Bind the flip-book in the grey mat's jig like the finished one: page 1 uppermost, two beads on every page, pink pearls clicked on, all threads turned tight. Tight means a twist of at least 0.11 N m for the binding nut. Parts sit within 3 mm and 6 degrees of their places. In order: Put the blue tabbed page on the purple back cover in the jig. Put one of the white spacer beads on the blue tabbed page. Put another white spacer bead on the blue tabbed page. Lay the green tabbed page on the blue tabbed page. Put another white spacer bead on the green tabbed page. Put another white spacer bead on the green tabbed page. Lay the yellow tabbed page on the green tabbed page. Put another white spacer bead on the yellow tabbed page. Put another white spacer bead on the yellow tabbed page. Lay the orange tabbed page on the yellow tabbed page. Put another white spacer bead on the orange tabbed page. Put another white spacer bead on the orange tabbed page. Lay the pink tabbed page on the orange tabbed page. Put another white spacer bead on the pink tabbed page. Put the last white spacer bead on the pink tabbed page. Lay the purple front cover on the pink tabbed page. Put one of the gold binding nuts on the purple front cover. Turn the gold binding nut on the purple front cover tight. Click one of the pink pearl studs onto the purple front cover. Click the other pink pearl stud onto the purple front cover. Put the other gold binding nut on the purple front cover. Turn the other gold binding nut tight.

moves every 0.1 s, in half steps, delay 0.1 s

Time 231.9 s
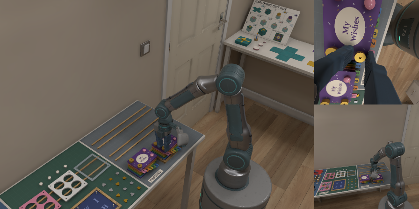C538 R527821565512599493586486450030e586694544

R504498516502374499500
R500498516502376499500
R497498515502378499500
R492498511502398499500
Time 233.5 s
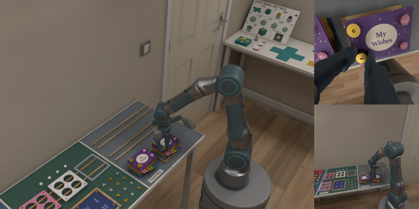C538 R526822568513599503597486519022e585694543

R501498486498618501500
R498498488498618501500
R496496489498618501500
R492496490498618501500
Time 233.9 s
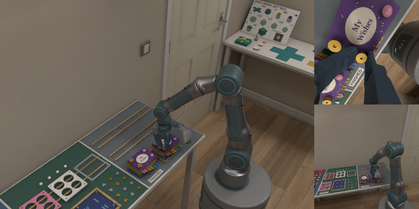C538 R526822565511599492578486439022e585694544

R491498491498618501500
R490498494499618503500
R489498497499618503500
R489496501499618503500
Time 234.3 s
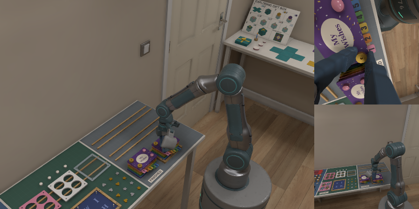C538 R524822564501599486506486401022e588693544

R489496504498618501500
R490496506498618501500
R491498509501616502500
R494498510501616502500
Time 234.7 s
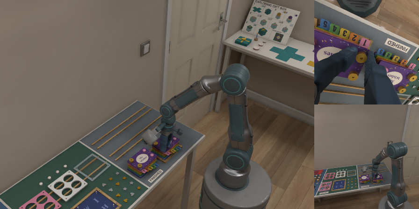C538 R521822564491599490430486430022e592693543

R495498512501618502500
R498498513499616503500
R501496513499614503500
R502496512498612501500
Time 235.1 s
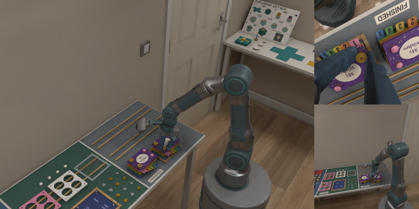C538 R520822567486599502402486514022e594692541

R505498513500612500500
R509498511500612500500
R509498509500614500500
R511498508500616500500
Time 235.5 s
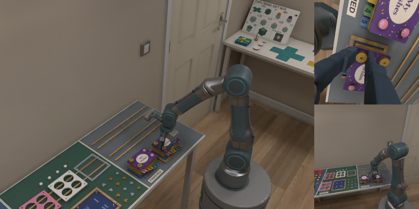C538 R521822569491599510434486574022e592692540

R512498505500616500508
R511496503501584502500
R505498502500540500500
hold
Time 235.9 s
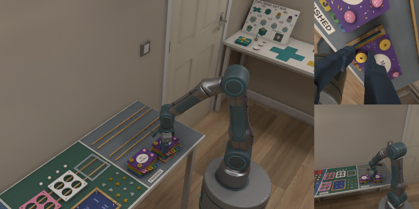C538 R523822570499599514496486599030e590693540

R502498499500498500500
R497496499500464500500
R491496500500416500500
R487496498500388500500
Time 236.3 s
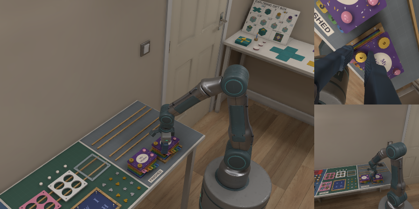C538 R523822570497599513480486597030e591693541

R490496494502382499500
R491498489503384501500
R494498485501386502500
R497498486500386500500
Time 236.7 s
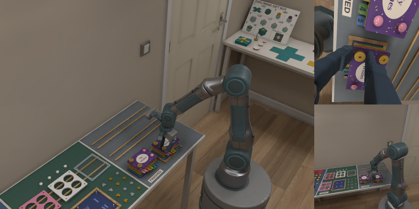C538 R520822569488599508415486551030e593692541

R498498485500386500500
R503498485500386500500
R506498485500384500500
R510498485500382500500
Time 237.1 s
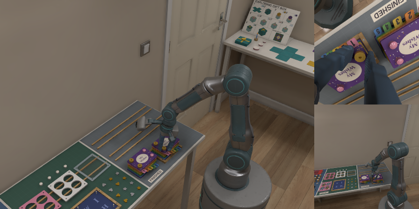C538 R520822566487599497405486473030e593692542

R511498487500378500500
R515498489499376498500
R517498493501374497500
R518500495501374497500
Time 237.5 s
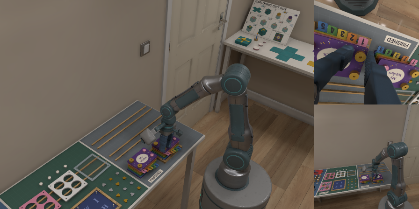C538 R522822563494599488459486410030e589693543

R520498498500376500500
R520498503500376500500
R517498506501376497500
R515498510501374497500
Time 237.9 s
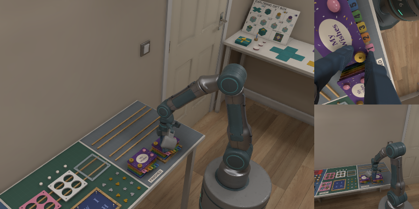C538 R526822563506599488545486412030e587694544

R510498513502376499500
R511498515502376499500
R506498515502376499500
R502498515502376499500
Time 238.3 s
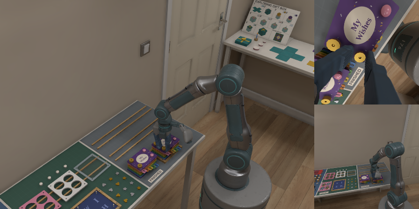C538 R528822566513599497597486479030e586694543

R497498515502376499500
R494498515502380499500
R493498508502410499500
R492500502503444501490
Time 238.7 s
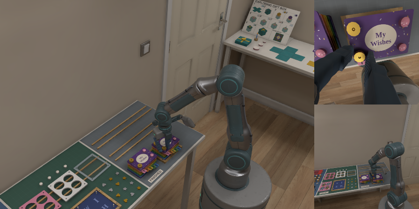C538 R527822569511599508579486560030e586694542

R496500497503474501500
R499498498500492500500
hold
hold
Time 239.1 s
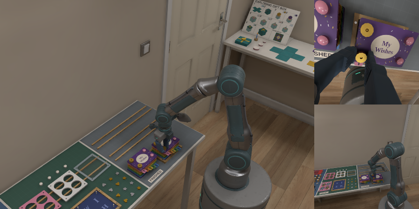C538 R526822569510599510567486573023e586694542

hold
R505498497501546502500
R508498493501594502500
R506498490498618501500
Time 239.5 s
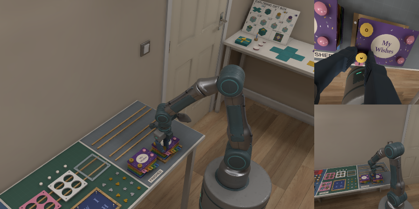C538 R526822569511599509581486557022e586694542

R505498488498620501500
R502498487498620501500
R500498488498620501500
R498498488498618501500
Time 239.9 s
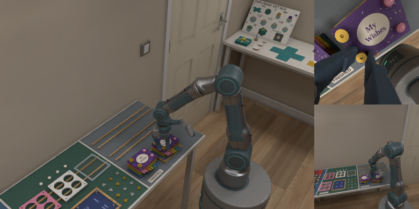C538 R527822566513599497596486477022e584694544

R496498489498618501500
R492498490498618501500
R492498493498618501500
R488498495498618501500
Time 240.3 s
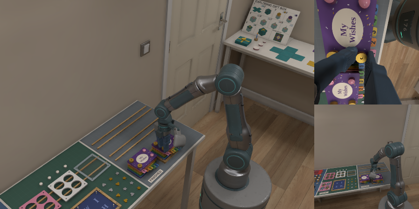C538 R525822564507599488547486413022e586694545

R489498497499618503500
R489498501499618503500
R489496504499618503500
R490496506500618500500
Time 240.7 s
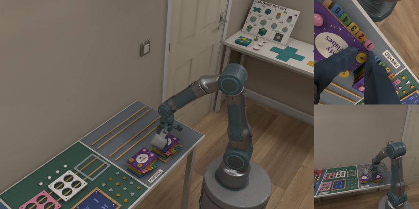C538 R523822564495599487465486407022e590693544

R490498508500618500500
R494498510499618503500
R495496512499618503500
R498496513501616502500
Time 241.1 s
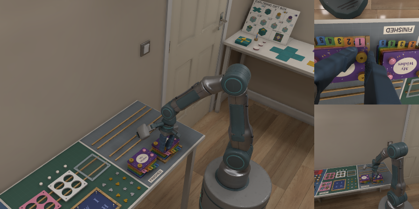C538 R521822565487599495408486464022e593692542

R500498512501614502500
R502498512501612502500
R504498511498612501500
R506498510498612501500
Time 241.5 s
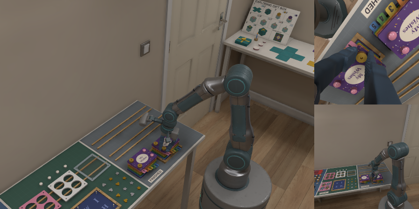C538 R521822568488599506410486542022e593692541

R509498509500614500500
R511498508500616500500
R512498505500616500508
R509498504501584502500
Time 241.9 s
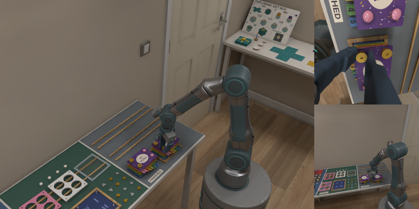C538 R522822570496599513470486594022e590693541

R505498502500540500500
hold
R502498499500498500500
R497498499500466500500
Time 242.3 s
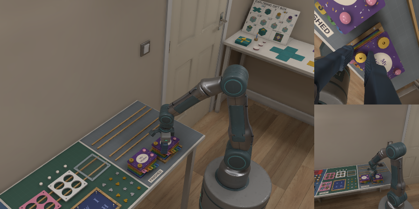C538 R523822570500599514497486599030e590693541

R491496500502422499500
R490496499502392499500
R490496494500384500500
R491498489500386500500
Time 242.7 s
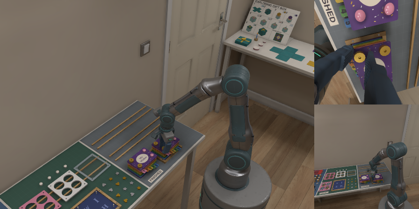C538 R521822570493599512444486582030e592692541

R493498488501388502500
R497498486501388502500
R498496485500388500500
R502498483500388500500
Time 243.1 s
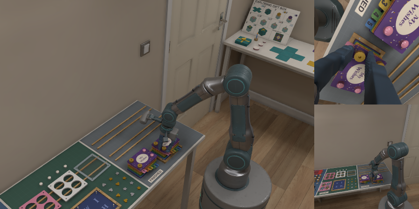C538 R520822567486599501401486507030e593692541

R505498484500386500500
R508498486500384500500
R511498487500382500500
R515498489499382498500
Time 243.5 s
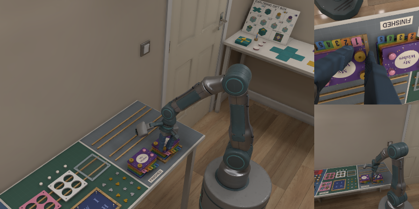C538 R520822564489599492421486440030e591693543

R516498491501384497500
R516498496502384499500
R517498497500384500500
R518498499499384498500
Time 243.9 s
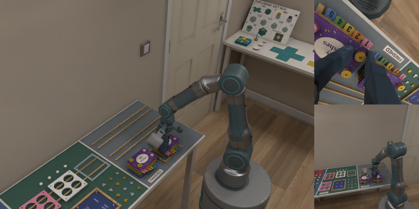C538 R524822563500599486501486401030e588693544

R518500504501384497500
R516500507502384499500
R513498511502384499500
R511496512501384497500
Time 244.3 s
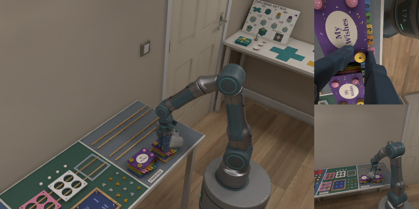C538 R526822564509599490567487427030e586694544

R507498512501384497500
R502500512502402499500
R498500508500430500500
R497500504500460500491
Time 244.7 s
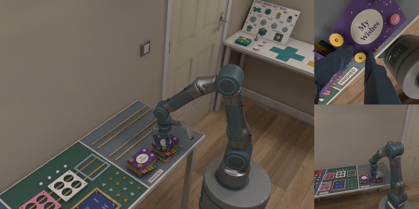C538 R527822567514599499599486492030e585694543

hold
hold
hold
hold
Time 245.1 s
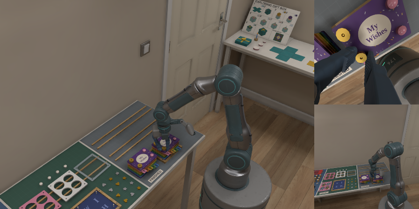C538 R527822567514599500599486504023e584694543

hold
R502498495500544500500
R501498490500588500500
R499498489500610500500
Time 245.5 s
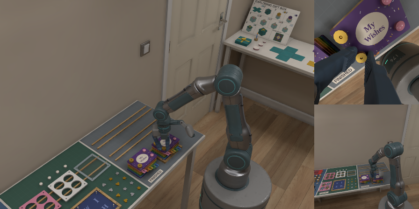C538 R527822566513599495593486465023e584694544

R496498489499610503500
R494498490499610503500
R493498492498610501500
R490498494498610501500
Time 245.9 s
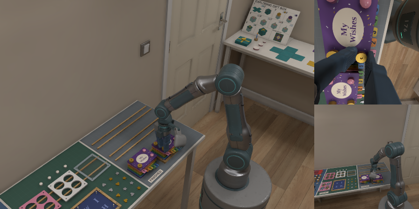C538 R525822564507599488550486414022e586694545

R489498497498610501500
R488498500501610502500
R489498501501608502493
R490498503499606503500
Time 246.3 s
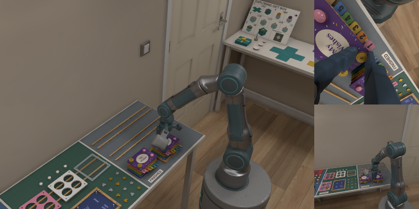C538 R523822564497599487475487404022e589693544

R491500505498604501493
R494500506498602501500
R495500507501602502500
R496500509501602502500
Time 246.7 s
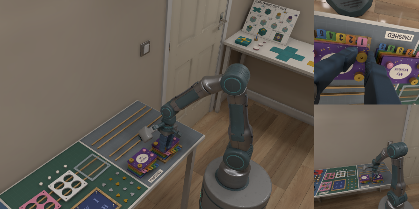C538 R521822565489599492417486447021e591693542

R496500509501602502500
R499500510499602503500
R499498510499602503500
R501498511499602503500
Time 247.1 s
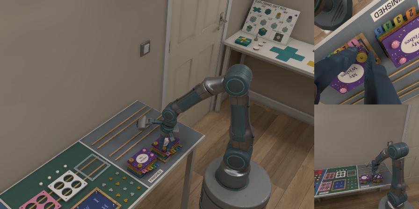C538 R520822567487599502402486516021e593692541

R503500510501596502500
R502500508501562502500
R502500503500526500500
hold
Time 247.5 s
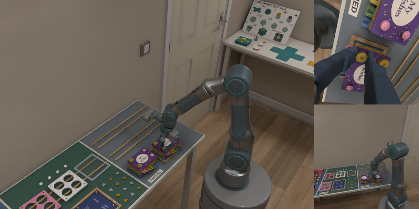C538 R521822568489599508419486558021e593692541

hold
R498498501500500500510
R499496503500500500509
hold
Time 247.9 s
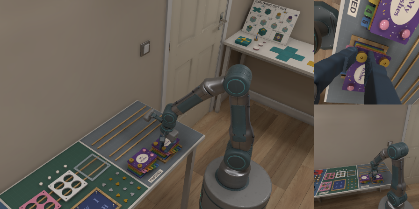C538 R521822569489599508420487558030e592692541

hold
hold
hold
R500498500
hold
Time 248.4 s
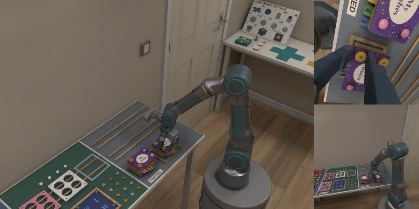C538 R521822569489599508420486558030e593692541

hold
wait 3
R503498496
hold
hold
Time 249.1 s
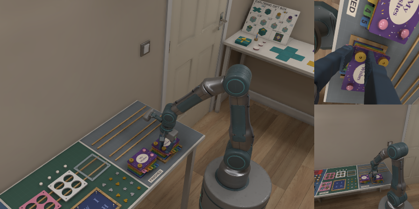C538 R521822568489599508420486558030e593692541

hold
R500482500
R499464503501500502506
R504448500
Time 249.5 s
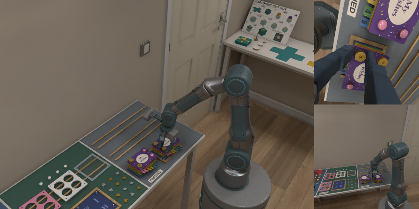C538 R520819569489599508420486558030e595692540

R512438498500500500519
R523424492
R533416486500500500509
R543418483
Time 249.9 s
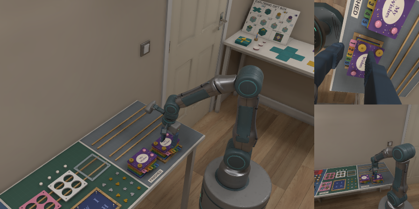C538 R524805567488599508420486558058e608691535

R543428483
R536454487
R528482489
R517498493
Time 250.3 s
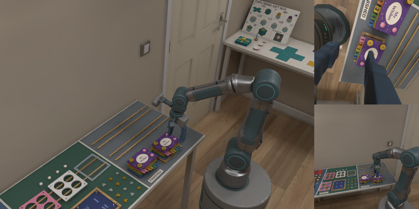C538 R531795564488599508420485558058e621691531

hold
hold
hold
hold
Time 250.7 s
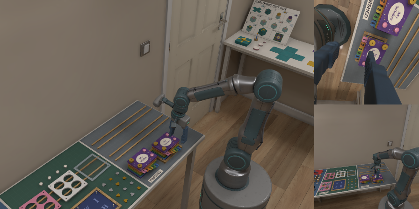C538 R532795564488599508420486558058e621691531

hold
hold
hold
hold
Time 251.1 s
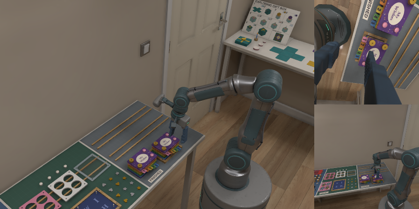C538 R532795564488599508419486558058e621691531

hold
hold
hold
hold
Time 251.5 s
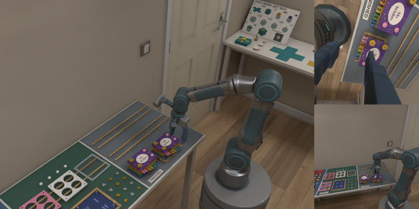C538 R532795564488599508420486558058e621691531

done
